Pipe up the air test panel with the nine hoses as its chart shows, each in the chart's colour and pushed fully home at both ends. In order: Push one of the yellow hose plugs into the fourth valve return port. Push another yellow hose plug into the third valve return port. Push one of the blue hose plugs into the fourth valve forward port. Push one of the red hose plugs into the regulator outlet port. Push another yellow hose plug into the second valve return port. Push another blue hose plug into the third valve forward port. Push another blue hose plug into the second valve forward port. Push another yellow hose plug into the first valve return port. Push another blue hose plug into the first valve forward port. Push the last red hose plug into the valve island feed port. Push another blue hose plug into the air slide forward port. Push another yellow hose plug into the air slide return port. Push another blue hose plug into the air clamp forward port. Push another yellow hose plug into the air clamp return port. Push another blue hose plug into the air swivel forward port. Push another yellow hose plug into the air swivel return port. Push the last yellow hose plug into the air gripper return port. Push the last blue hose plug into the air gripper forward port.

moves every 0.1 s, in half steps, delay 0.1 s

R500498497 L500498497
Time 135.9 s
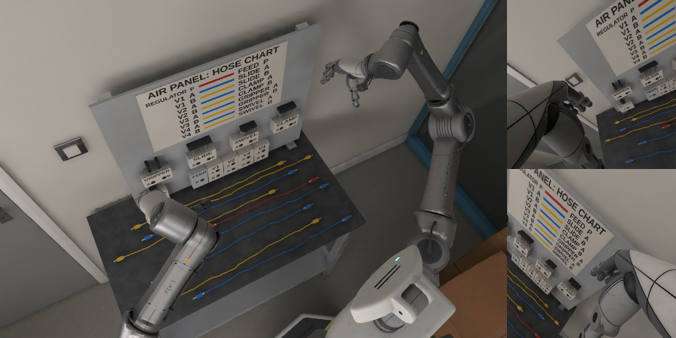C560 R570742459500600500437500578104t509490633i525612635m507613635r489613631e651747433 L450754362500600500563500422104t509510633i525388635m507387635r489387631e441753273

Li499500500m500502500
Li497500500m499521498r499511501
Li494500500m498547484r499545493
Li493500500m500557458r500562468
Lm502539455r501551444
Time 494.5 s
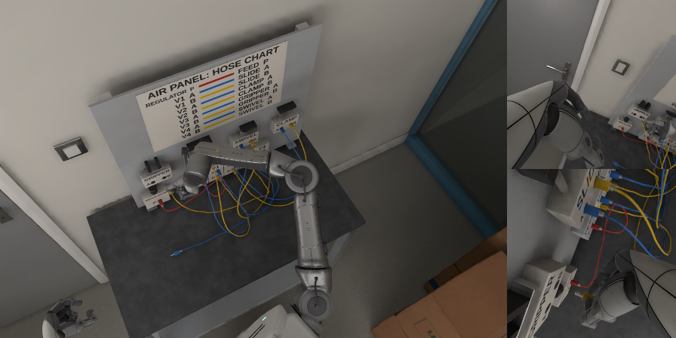C560 R434845429417554491551582524000t518541622i519563623m507548568r489547560e547791413 L399787313550559564582492443013t516470622i518428623m507453580r489457571e401803192

R497498510t499510496i502491496m500501499
Rt499507497i501493497
R503498500t499507497
Rt499507497
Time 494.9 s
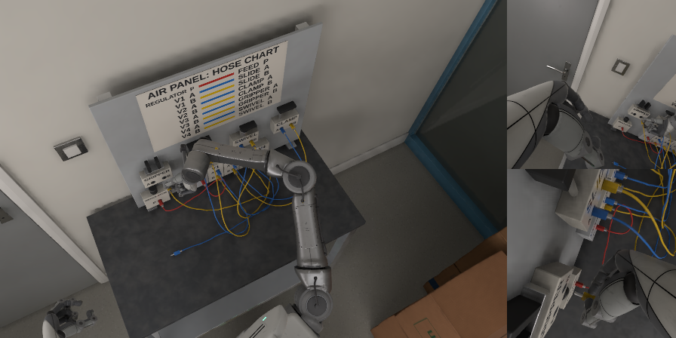C560 R432845431416554492551583524000t518541623i520563624m507549567r489547560e545792414 L399787313550559564582492443013t516470622i518428623m507453580r489457571e401803192

Rt499508497
R503498500t499508497
R502498503497498500500t499508497
R501498507493498498500t499508497
R497498512491498495500t499508497
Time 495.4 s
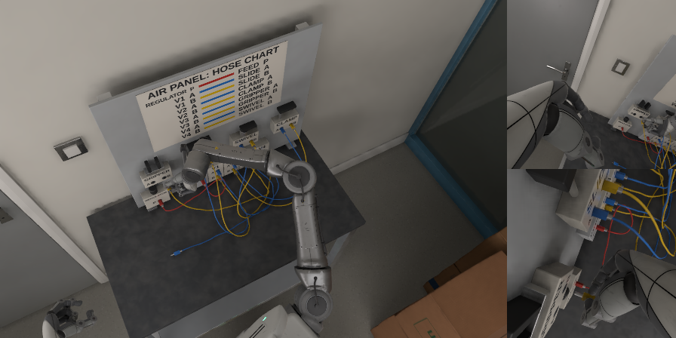C560 R432845431416554491551583524000t518541623i520563624m507549567r489547560e545792414 L399787313550559564582492443013t516470622i518428623m507453580r489457571e401803192

R494498512491496495500t499508497
R496498511493496498500t499508497
R497498512t499508497
R497496510t499508497
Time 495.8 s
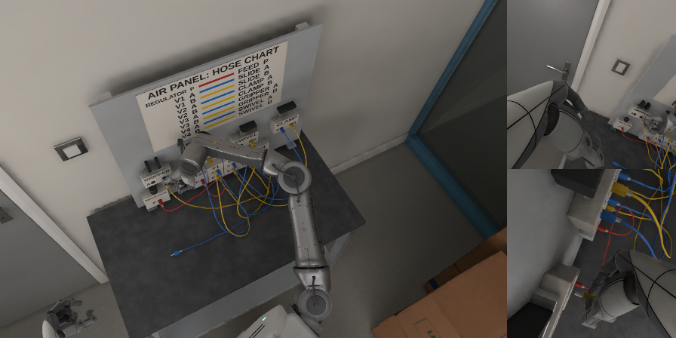C560 R431845434418556486553582520000t518541623i520563624m507549567r489547560e542795415 L399787313550559564582492443013t516470622i518428623m507453580r489457571e401803192

R497498510t499508497
R498498507t499508497
R499498506t499508496
Rt499508496
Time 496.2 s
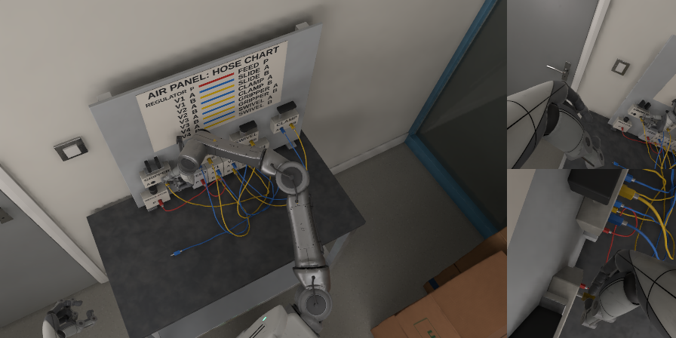C560 R430845436418556485553583520000t518541623i520563624m507549567r489547560e540795415 L399787313550559564582492443013t516470622i518428623m507453580r489457571e401803192

Rt499509496i501491496
Rt499511495i501489494
Rt500513495i502487494
R501500502t500517492i503484491
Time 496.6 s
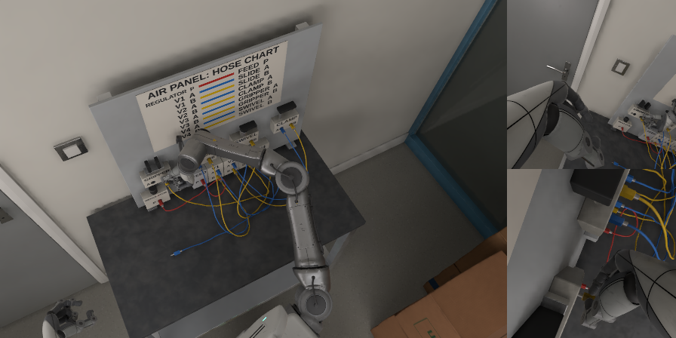C560 R430845436418556485553583520000t518540622i519563623m507549567r489547560e540796415 L399787313550559564582492443013t516470622i518428623m507453580r489457571e401803192

R501500502501502502500t501519491i504482490
R500500503t501523489i504479487
R500500503503502500500t501526486i505476484
R498500504t502529484i506473482
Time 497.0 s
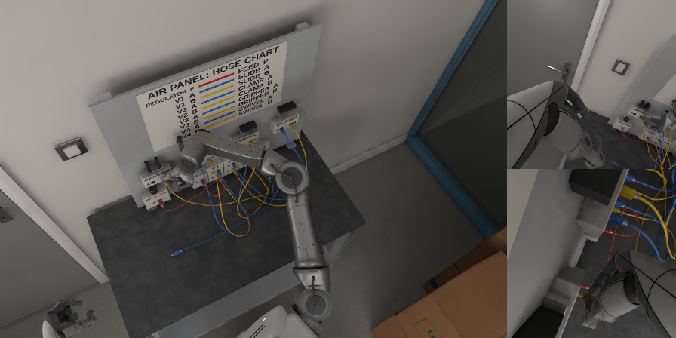C560 R430845436418555486552583520000t518541622i519563623m507549567r489547560e540795415 L399787313550559564582492443013t516470622i518428623m507453580r489457571e401803192

R498500507501500502500t503531482i506471479
R499500511t502531482
R497500512t502531482
R496498514t502531482
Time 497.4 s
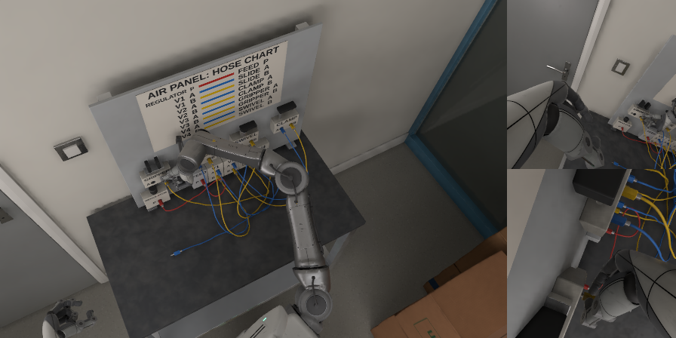C560 R429845437418555487552583521000t518541622i519563623m507549567r489547560e540796415 L399787313550559564582492443013t516470622i518428623m507453580r489457571e401803193

R494500518t502531482
R494500518t502531482
R495500517t504531482
R497500510t504531482
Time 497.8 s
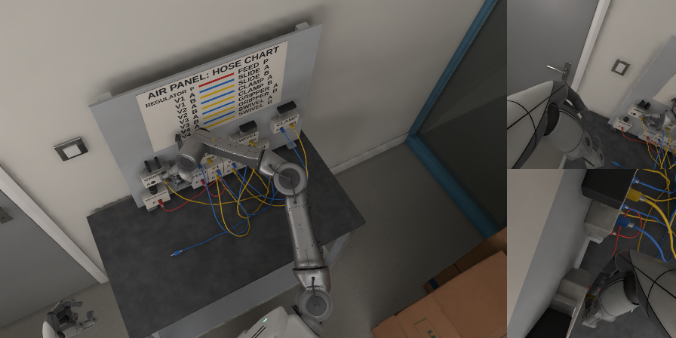C560 R428845439418555487552583521000t518541622i519563623m507549567r489547560e538797415 L399787312550559564582492443013t516470622i518428623m507453580r489457571e401803193

R501500504t504531482
R503500500t504531482
Rt504531482
Rt504531482
